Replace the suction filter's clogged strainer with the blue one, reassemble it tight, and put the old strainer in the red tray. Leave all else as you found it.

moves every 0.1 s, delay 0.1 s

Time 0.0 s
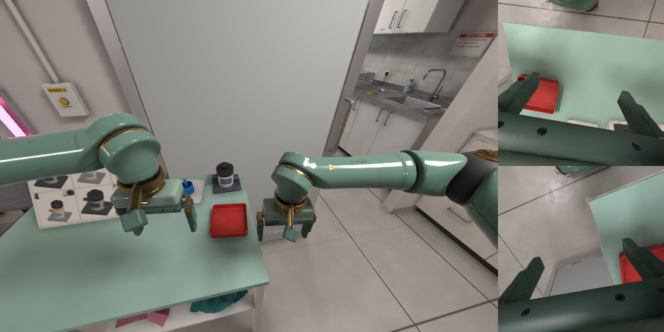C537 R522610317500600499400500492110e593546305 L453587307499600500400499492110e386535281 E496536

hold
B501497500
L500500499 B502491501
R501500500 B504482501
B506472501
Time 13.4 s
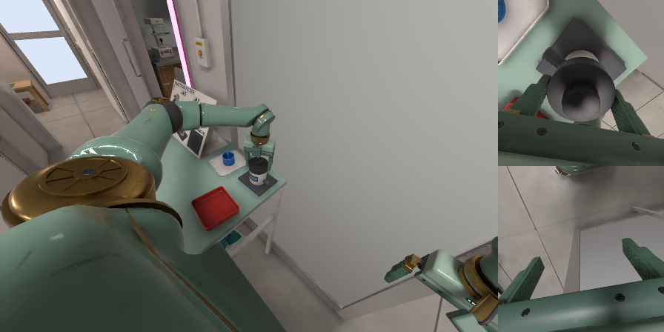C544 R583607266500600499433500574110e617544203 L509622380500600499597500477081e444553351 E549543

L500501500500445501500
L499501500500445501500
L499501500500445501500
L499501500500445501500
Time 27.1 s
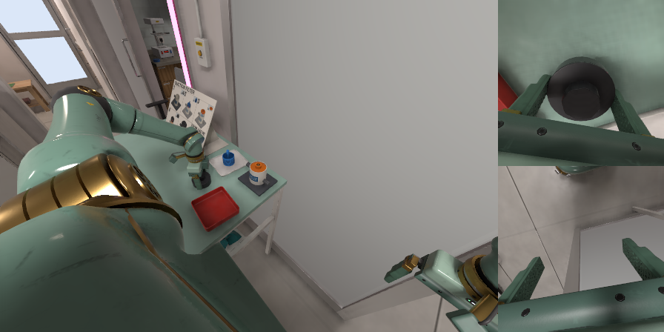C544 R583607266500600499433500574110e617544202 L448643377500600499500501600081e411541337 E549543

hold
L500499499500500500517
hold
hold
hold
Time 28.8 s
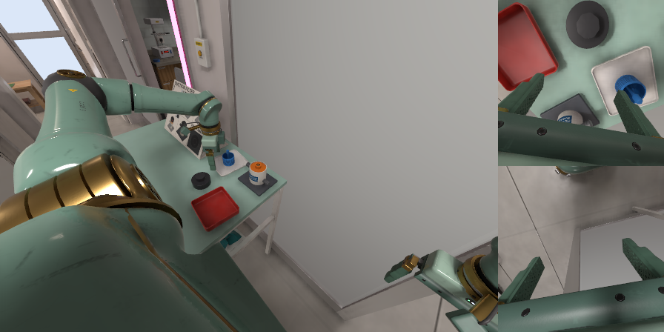C544 R583607266500600499433500574110e617544203 L469613378499600499501501600098e412534337 E549543

L558504502500499499500
L560503501
L558502501500500500500e551522516
L553501501e546506515
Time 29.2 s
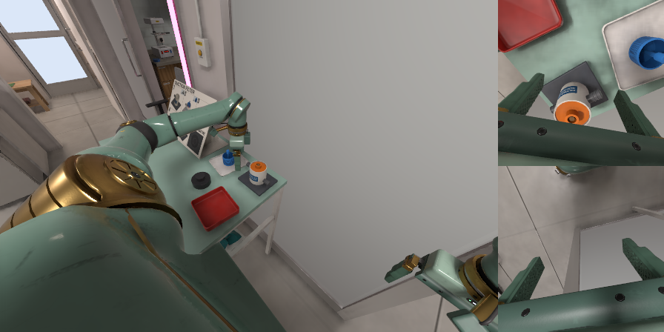C544 R583607266500600499433500574110e617544202 L492614379500600499500501600098e427564343 E549543

L543500501e536497512
L531501501e527498508
L518500501
L507500500
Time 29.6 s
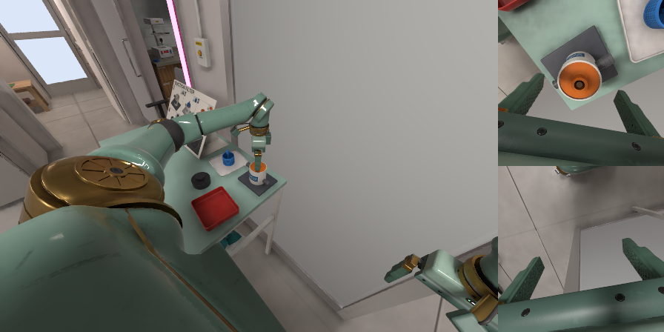C544 R583607266500600499433500574110e617544203 L508614380499600499500501600098e443565348 E549543

hold
hold
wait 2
L500500499
L499500499
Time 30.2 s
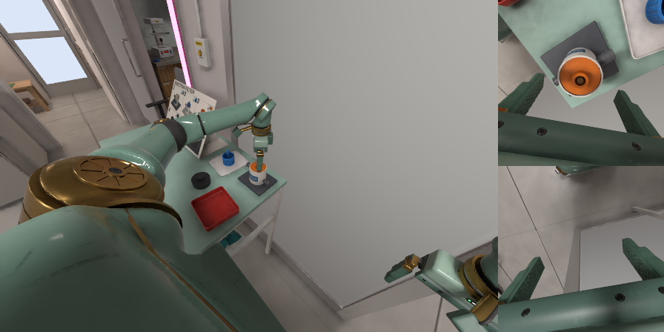C544 R583607266500600499433500574110e617544202 L509614380500600499500501600098e444565348 E549543

hold
hold
hold
L500500500500500500460
L500500500500500500460
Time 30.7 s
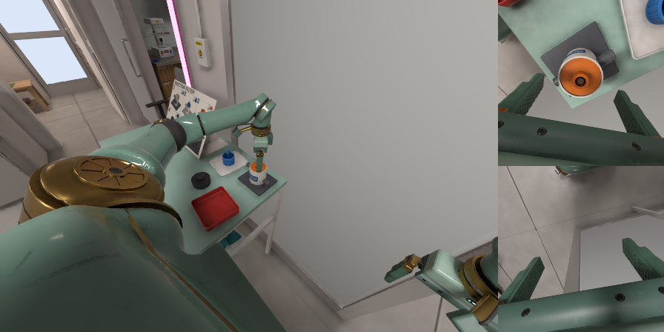C544 R583607266500600499433500574110e617544202 L509614380500600499500501600098e444565348 E549543

L500499500500500500460
L500499499
hold
hold
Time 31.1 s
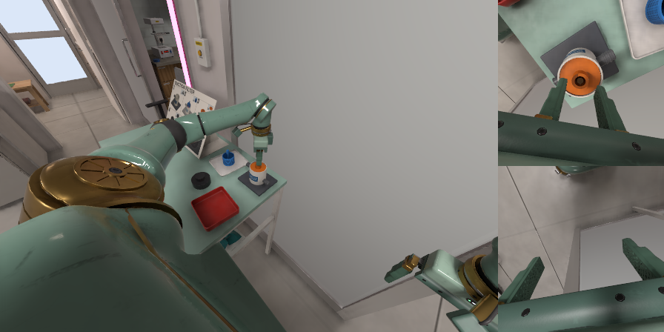C544 R583607266500600499433500574110e617544202 L509614380500600499500501600039e444565348 E549543

L499504500
L499511499e498500499
L499517499e498501499
L499518499501500500500
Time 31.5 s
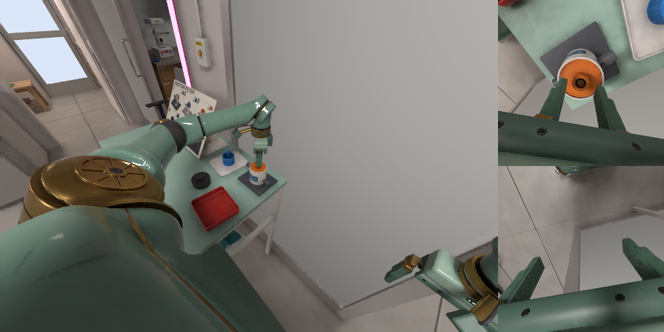C544 R583607266500600499433500574110e617544202 L509617380500600499500501600038e444565348 E549543

L499514499
hold
hold
hold
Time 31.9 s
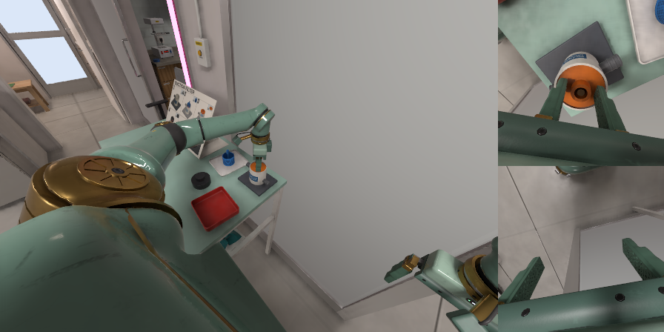C544 R583607266500600499433500574110e617544202 L509622380500600500500500600038e444567347 E549543

hold
L500500500500500500461
hold
hold
hold
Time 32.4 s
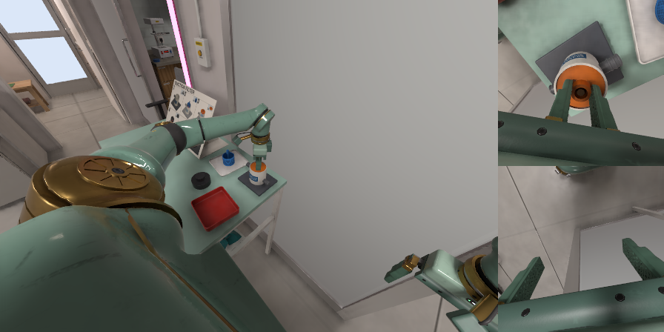C544 R583607266500600499433500574110e617544202 L509622380500600500500500600024e444567347 E549543

L500498500
L500493500
L500486500
L499479499
L495477498
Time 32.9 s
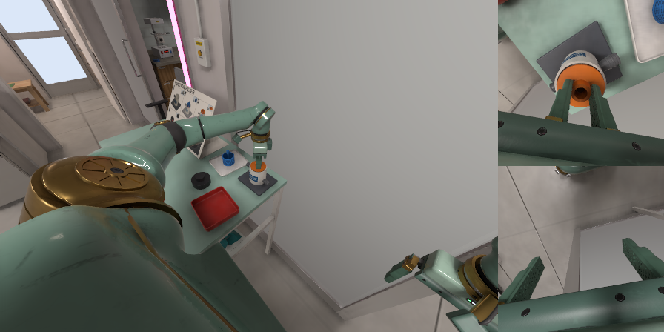C544 R583607266500600499433500574110e617544202 L509619380500600500500500600024e444566348 E549543

L480482497
L464490495
L455496494500500499500
L455501494
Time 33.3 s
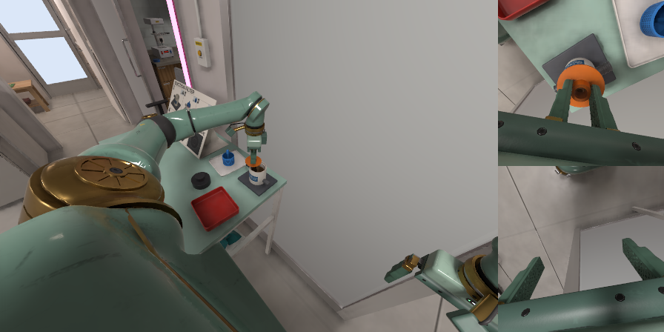C544 R583607266500600499433500574110e616544202 L501612379500600500500500600024e436561347 E549543

L459510495
L465519495
L473529496
L479537497
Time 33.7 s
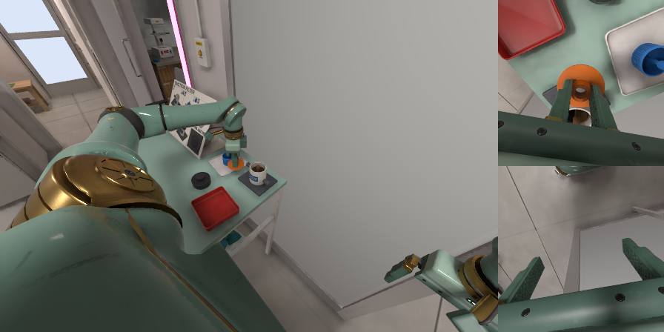C544 R583607266500600499433500574110e617544203 L485617376501600500500500600024e421554342 E549543

L485541498
L490541499
L495536499
L497529499
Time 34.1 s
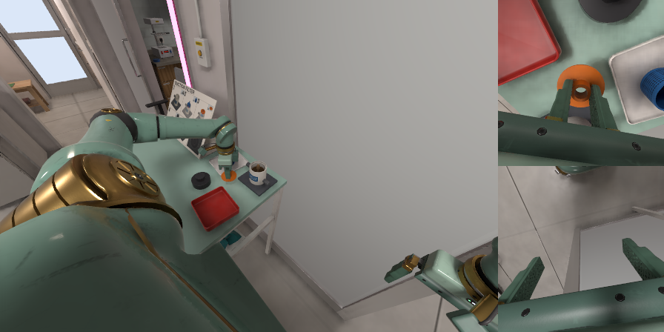C544 R583607266500600499433500574110e617544202 L478633375501600499500501600024e419556340 E549543

L498520499
L499512499
L500506499
hold
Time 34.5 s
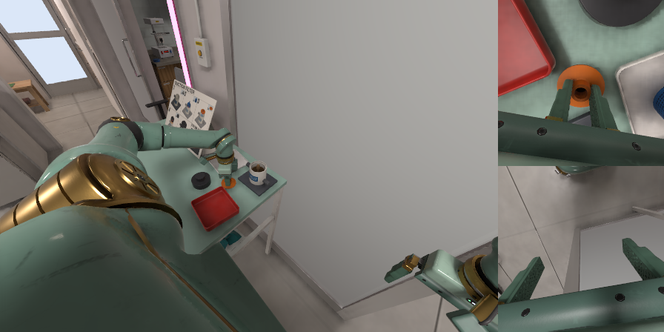C544 R583607266500600499433500574110e617544202 L477643375501600499500501600024e420560340 E549543

hold
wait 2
L500499500500500500514
L500499500500500500512
hold
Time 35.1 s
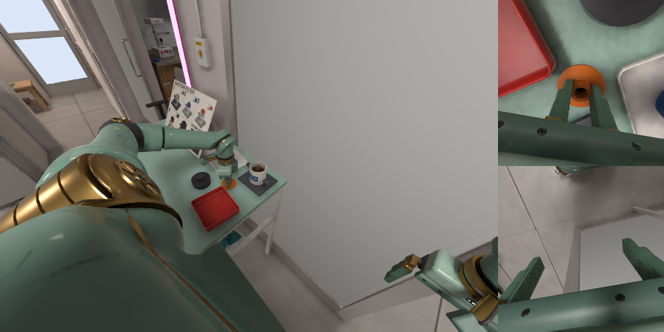C544 R583607266500600499433500574110e617544203 L477643375501600499500501600025e420561340 E549543

hold
L500498500
L500490500
L500479500
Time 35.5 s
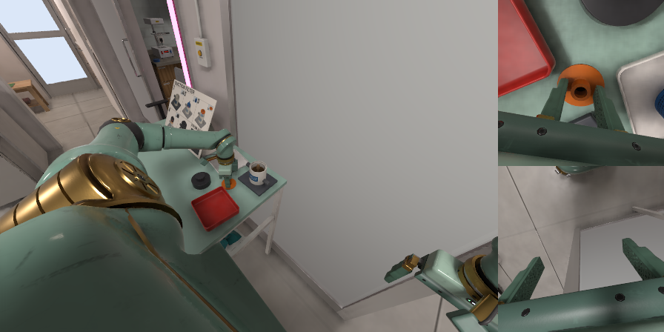C544 R583607266500600499433500574110e617544202 L477643375501600499500501600036e420560340 E549543

L503464500
L507452500
L514449501
L522453503
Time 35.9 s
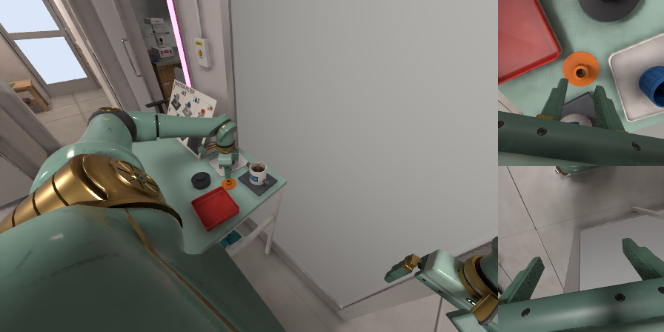C544 R583607266500600499433500574110e617544203 L479627376501600500500500600036e418554340 E549543

L534465504
L544478505
L550492506
L550500506
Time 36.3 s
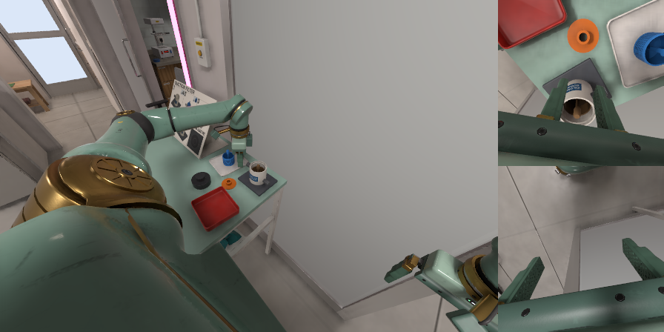C544 R583607266500600499433500574110e617544203 L494614378501600500500500600036e426558344 E549543

L540502505
L527501503
L513500501
L504500500
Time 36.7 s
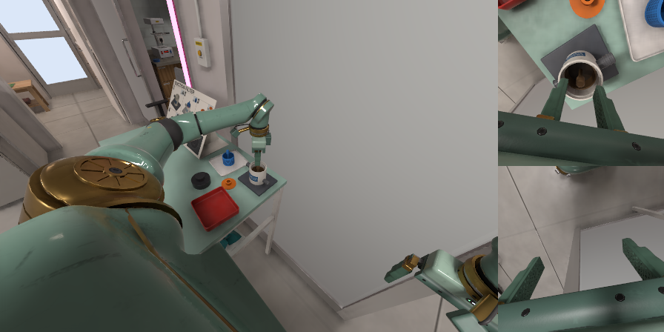C544 R583607266500600499433500574110e617544203 L508614380500600500500500600036e442564348 E549543

hold
hold
L500509500500500500494
L499519499
L499523499
